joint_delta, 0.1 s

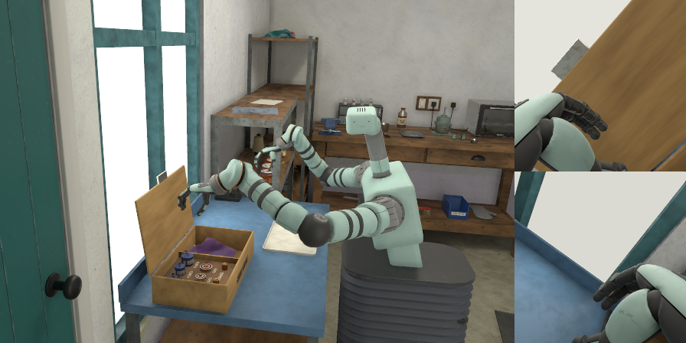R joints 54 61 10 110 101 -114 72, 574 -320 209, 16 26 -95, 99 0 17, 43, tips 13 12 105, 18 67 105, 3 67 105. L joints 87 76 -44 88 83 -74 57, 701 329 242, 34 0 -94, -94 0 -34, 40, tips 12 -13 104, 17 -66 105, 3 -66 105. Torso joints 131. Base. Camera 291 1589 758, 16 -95 -28, -98 -17 3

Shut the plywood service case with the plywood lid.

R500500500500500500500501t500500500i500499500m500500500 L508496503495496499498501t500500500i500500500m500500500 B500500500
